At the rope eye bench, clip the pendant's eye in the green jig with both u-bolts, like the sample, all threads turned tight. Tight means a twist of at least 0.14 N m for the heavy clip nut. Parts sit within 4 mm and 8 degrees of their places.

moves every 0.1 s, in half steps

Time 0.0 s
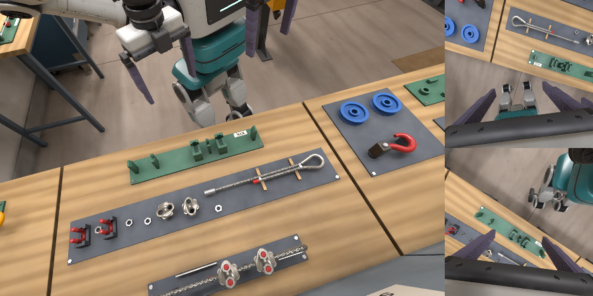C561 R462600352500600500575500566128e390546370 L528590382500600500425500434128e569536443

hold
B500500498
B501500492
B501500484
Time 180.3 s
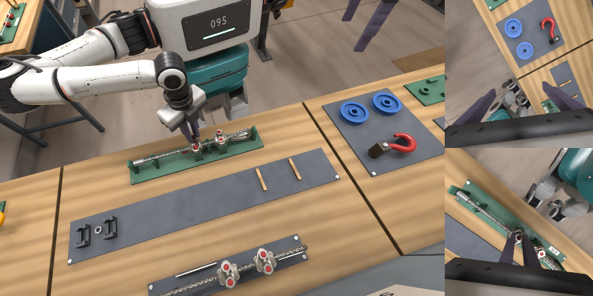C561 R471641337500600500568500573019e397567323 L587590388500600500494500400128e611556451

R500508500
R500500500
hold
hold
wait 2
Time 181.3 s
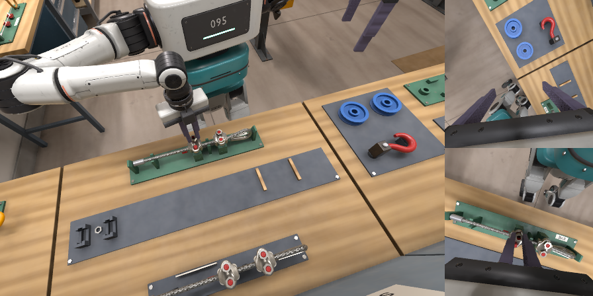C561 R471641337500600499594500535019e397567323 L587590388500600500494500400128e611556451

R502500501502610501500
R502502501503610500500
R502502501501608498500e497492503
R502502501500608497500
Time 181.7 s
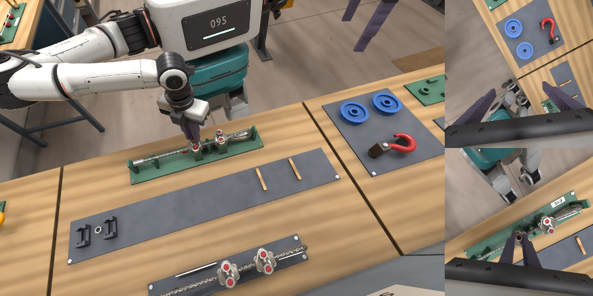C561 R471641337499600500589501454019e398564323 L587590388500600500494500400128e611556451

R500500500501610498500
R500500500501610498500e498490506
R500500500500610500500
R500500500500608500500
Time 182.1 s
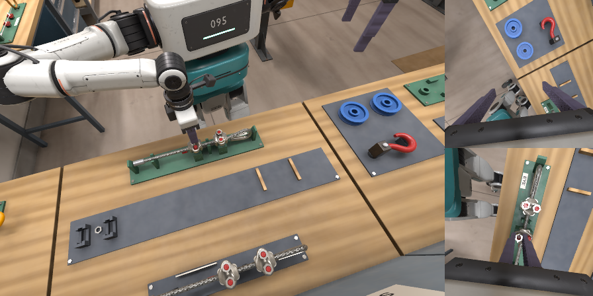C561 R471641337500600500535500406019e397562324 L587590388500600500494500400128e611556451

R499502502500608500500e499488504
R499502502500608500500
R499500502502608501500
R499500502503610500500e502488504
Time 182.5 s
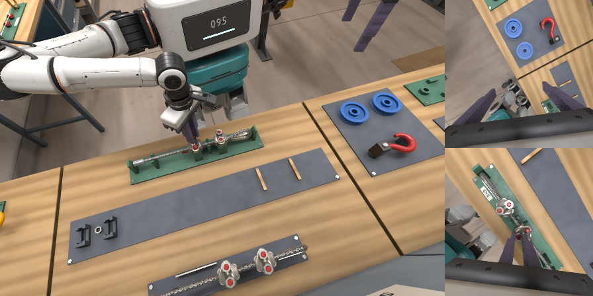C561 R470641337500600500445500416019e398560325 L587590388500600500494500400128e611556451

R499500502501610498500
R499502502500608500500
R500500500502608501500e505486504
R500500500503610500500
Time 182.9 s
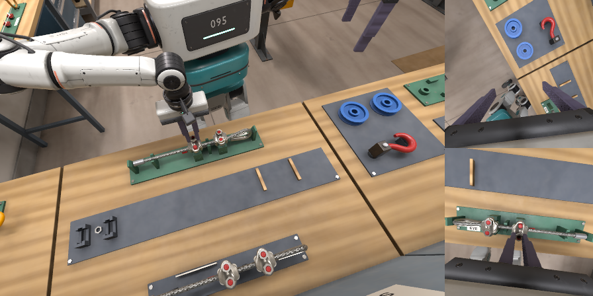C561 R470641337500600500401500485019e398557326 L588590388500600500494500400128e611556451

R500500500500602500500
R500500500500562500500
R500500500500522500500
hold
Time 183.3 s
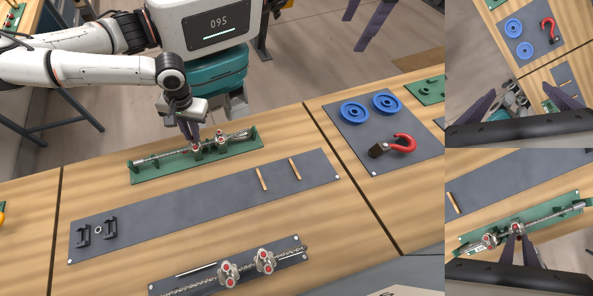C561 R470641337500600500403500523019e398556326 L587590388500600500494500400128e611556451

hold
R500500500500500500510
hold
hold
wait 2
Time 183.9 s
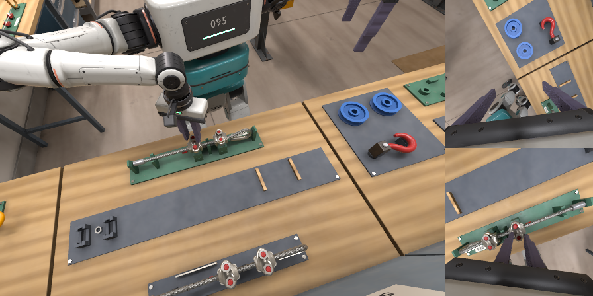C561 R470641337500600500403500524029e398556326 L587590388500600500494500400128e611556451

hold
R500500500500492500500
R500500500500454500500e500500500
R500500500500412500500
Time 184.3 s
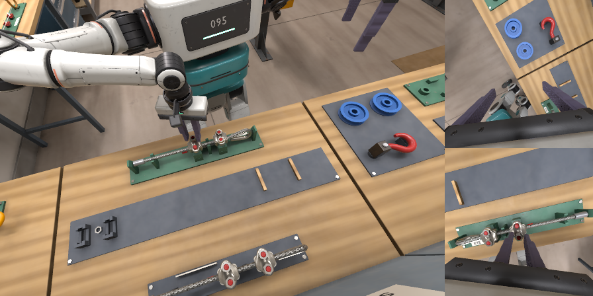C561 R470641337500600500400500499029e398556326 L587590388500600500494500400128e611556451

R500500500500394500500
R500500500500392500500e498512496
R500500500500392500500
R500500500500390500500
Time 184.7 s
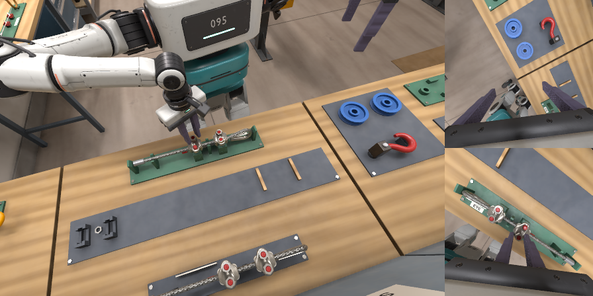C561 R470641337500600500433500425029e397559325 L587590388500600500494500400128e611556451

R500502500500390500500e500510497
R500500500500392500500
R500500500500392500500
R500500500500390500500e500510497
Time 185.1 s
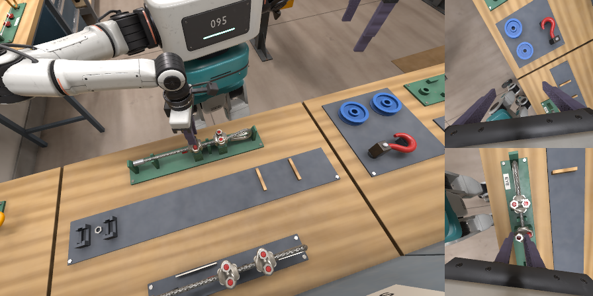C561 R470641337500600500500500400029e397562324 L587590388500600500494500400128e611556451

R500500500500390500500
R500500500500392500500
R500500500500392500500e500508497
R500500500500390500500
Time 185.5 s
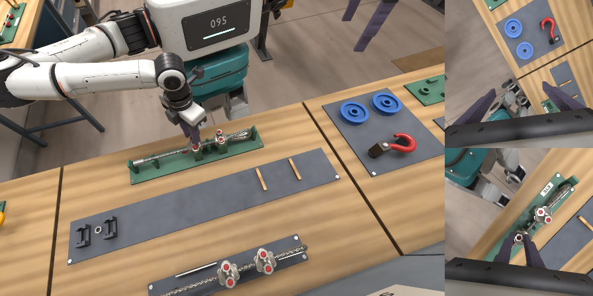C561 R470641337500600500581500442029e397564324 L587590388500600500494500400128e611556451

R500500500500390500500
R500500500500392500500e501506498
R500500500500392500500
R500500500499390502500
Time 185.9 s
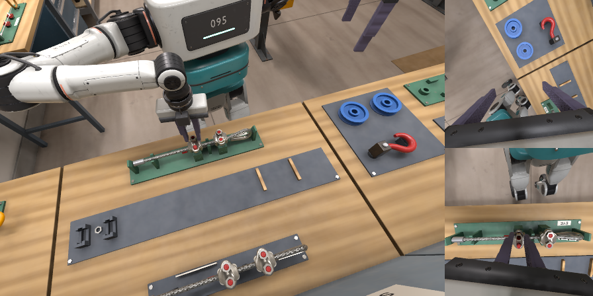C561 R470641337500600500599500511029e397566323 L587590388500600500494500400128e611556451

R500502500499390502500e503508497
R500502500500398500484
R500500500500438500500
R500498500500480500500
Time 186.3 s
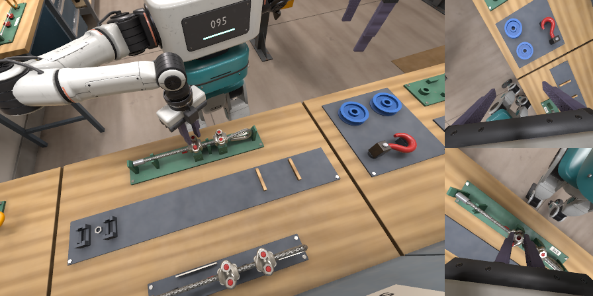C561 R470641337500600500569500572019e397568323 L587590388500600500494500400128e611557451

hold
R500500500
hold
R500500500500508500500
R500500500500546500500
